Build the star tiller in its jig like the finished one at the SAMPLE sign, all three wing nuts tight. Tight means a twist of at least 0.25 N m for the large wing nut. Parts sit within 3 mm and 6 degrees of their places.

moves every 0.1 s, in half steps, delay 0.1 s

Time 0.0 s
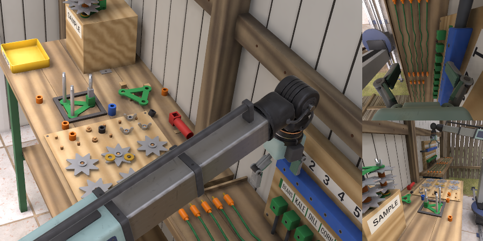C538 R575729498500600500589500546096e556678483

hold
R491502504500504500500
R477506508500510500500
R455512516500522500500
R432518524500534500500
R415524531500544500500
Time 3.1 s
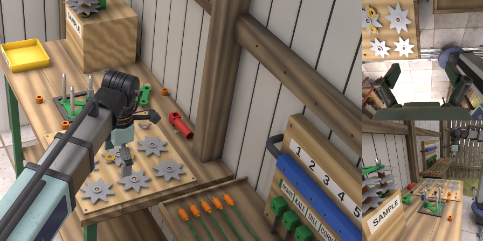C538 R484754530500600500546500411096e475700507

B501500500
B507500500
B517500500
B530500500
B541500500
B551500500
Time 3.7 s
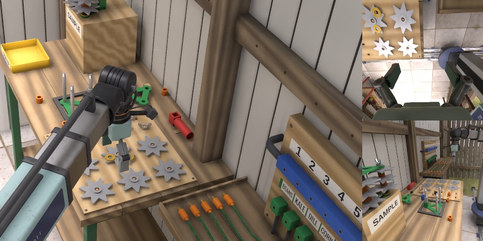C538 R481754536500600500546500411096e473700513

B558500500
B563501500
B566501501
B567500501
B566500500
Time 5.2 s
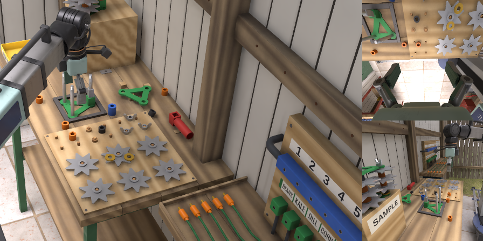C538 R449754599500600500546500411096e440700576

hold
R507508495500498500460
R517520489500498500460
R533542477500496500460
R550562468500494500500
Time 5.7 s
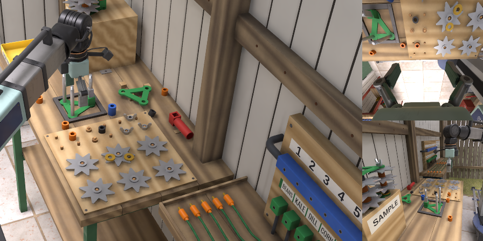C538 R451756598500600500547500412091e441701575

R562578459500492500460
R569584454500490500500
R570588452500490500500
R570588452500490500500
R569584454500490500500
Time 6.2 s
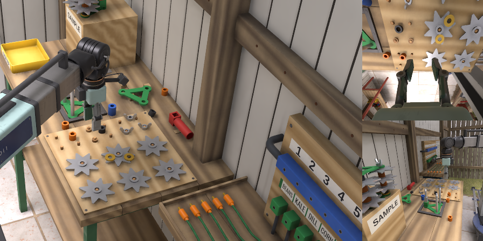C538 R464772589500600500552500415042e451714568

R564578458501490498500
R551562466
R536544476501494498500
R521524487
hold
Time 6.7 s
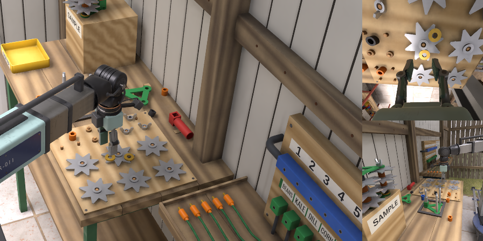C538 R475786581500600501557501418042e461727560

R503502499498500499500
hold
hold
hold
R498506499
R498514499
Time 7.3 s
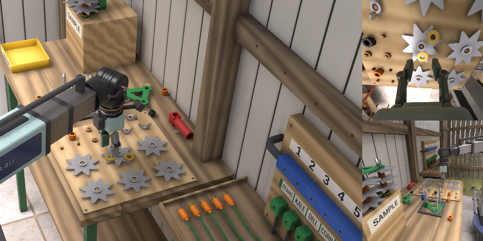C538 R476787581500600500558500418042e462728560

R498528499
R500536500
R500536500
R500528500
hold
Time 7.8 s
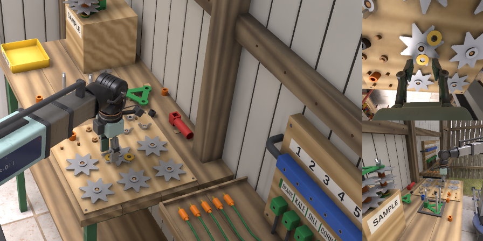C538 R476792581500600500558500418042e462733560

hold
hold
R500500500500500500473
hold
hold
hold
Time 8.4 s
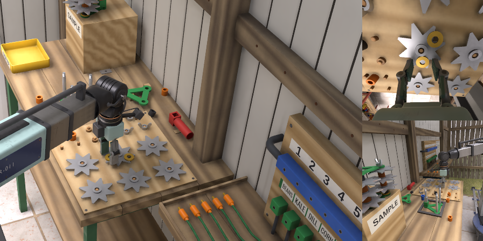C538 R476794581500600500558500418042e462734560

hold
hold
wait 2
R500486500
R499468502
R491442513
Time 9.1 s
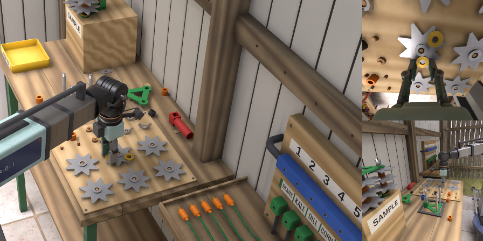C538 R476794581500600500558500418027e462734560

R480428528500502500500
R463426555500504500500
R448434578500506500500
R437442598500508500500
R431446604500508500500
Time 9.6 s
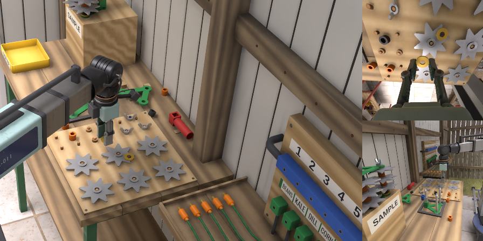C538 R470780588501600500556500417027e458723567

R430446605502508501500
R430448605501508503500
R429450607501508503500
R429456607500508500500
R428468606500508500500
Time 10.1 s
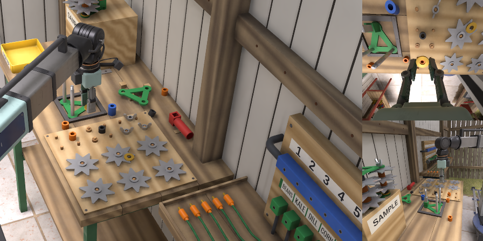C538 R456769610500600500551500414027e447713587

R431478604500508500500
R444490585
R459496562500504500500
R477500533
hold
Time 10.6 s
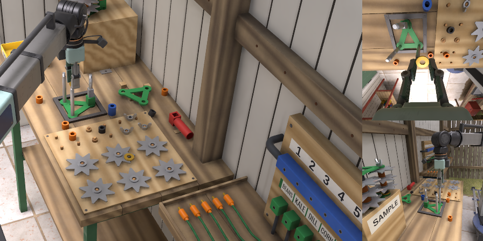C538 R443765630500600499547499412027e436709606

R498500504
R500500500502500501500
hold
hold
R500508500499500502500
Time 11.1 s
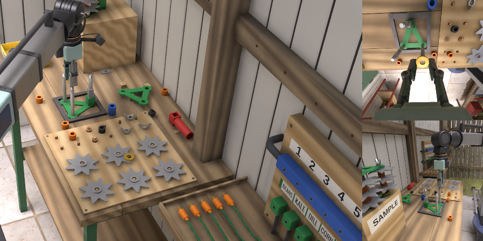C538 R441765632500600500546500411027e435709608

R500520500
R500530500499500502500
R500536500
R500540500
R500544500
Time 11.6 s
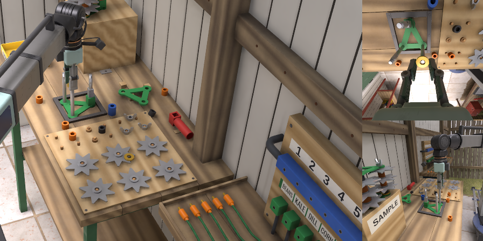C538 R441769632499600499546500411027e435713608

R500556500
R500568500
R500580500
R500580500
R500566500
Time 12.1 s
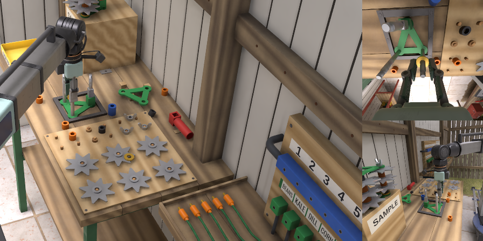C538 R441781632499600499546500411027e435723608

R500548500
R500528500
hold
hold
hold
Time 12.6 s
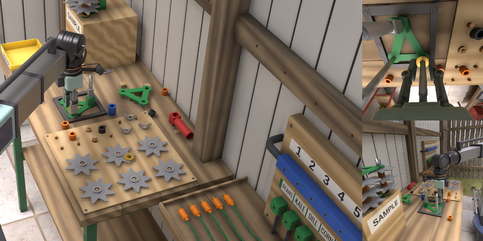C538 R441791632499600499546500411027e435732608

R500500500500500500513
hold
hold
hold
R500496500
R500482500
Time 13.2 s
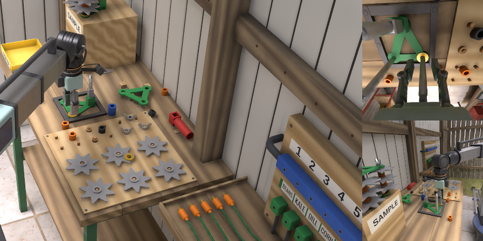C538 R441791632499600500546500411040e435732608

R500462500
R501428498
R501398498
R507382492500504500500
R516382484500508500503
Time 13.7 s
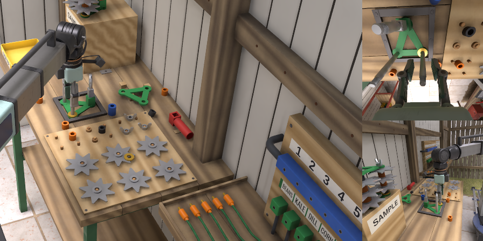C538 R441781632499600500546500411040e435723608

R536410463500518500503
R560444442500526500503
R580484421500536500500
R591512409500540500500
R593534405500544500500
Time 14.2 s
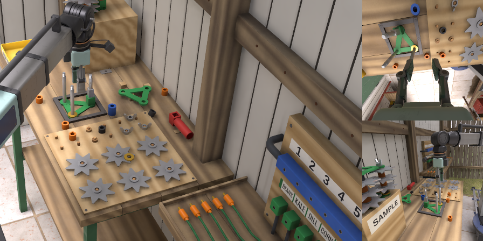C538 R450764623499600500534500406043e443708600

R592548407500542500500
R591556409498542499500
R593558410498542499500
R591558409498542499500
R591558409501542498500
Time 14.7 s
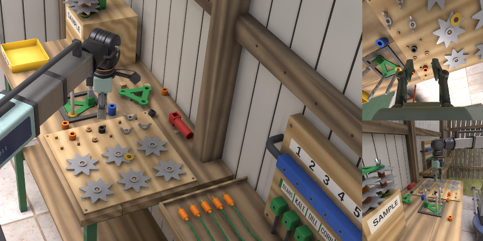C538 R470773604499600500504500400043e459717582

R588558411501540498500
R585554417499538497500
R567542432498530499500
R549530452498522499500
R526516473
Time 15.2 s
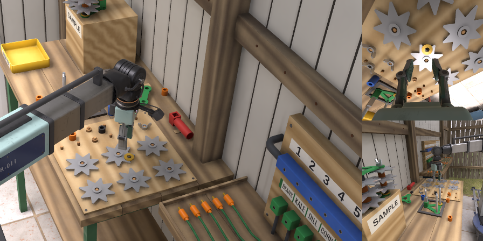C538 R488785586499600500475500403043e474726566

hold
hold
hold
R500500500500502500500
hold
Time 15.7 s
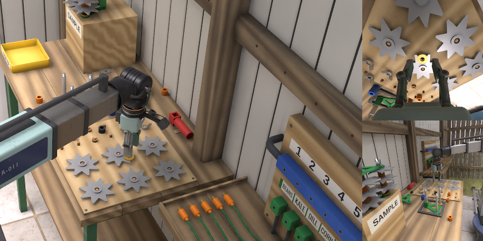C538 R491787583500600500470500404043e476728563

hold
hold
R499506502
R499514502
R499528502
R500536500
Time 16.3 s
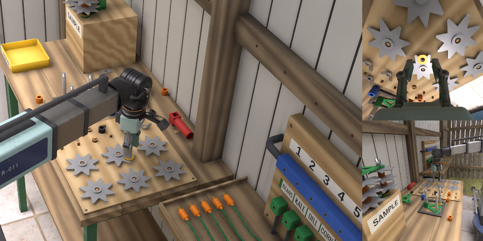C538 R491788583500600500470500405043e476729563

R500536500
R500528500
R500516500
hold
hold
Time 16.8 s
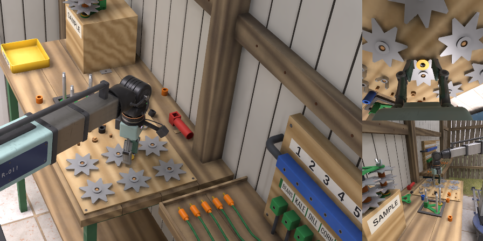C538 R491794583500600500470500405043e476734563

R500500500500498500473
hold
hold
hold
hold
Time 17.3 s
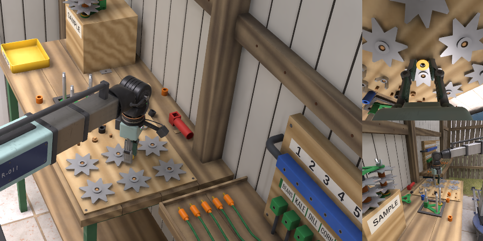C538 R491794583500600500470500404028e476734563

hold
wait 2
R500484500
R499466502
R489444512
R477432526500496500500
